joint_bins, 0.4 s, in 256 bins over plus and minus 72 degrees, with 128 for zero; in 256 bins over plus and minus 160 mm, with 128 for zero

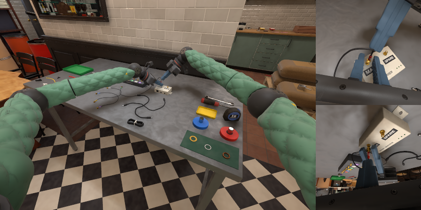R joints 84 4 -75 51 114 -77 -78, 951 225 87, -21 64 -74, -87 -46 -15, 0. L joints 76 53 -76 93 -83 39 -20, 944 242 46, 51 -64 -58, -78 -62 0, 18. Torso joints 569. Camera 149 29 464, 78 23 -59, 28 -96 0

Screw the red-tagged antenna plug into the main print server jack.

128 128 128 128 128 128 128 0 135 129 116 140 69 127 206 43 128
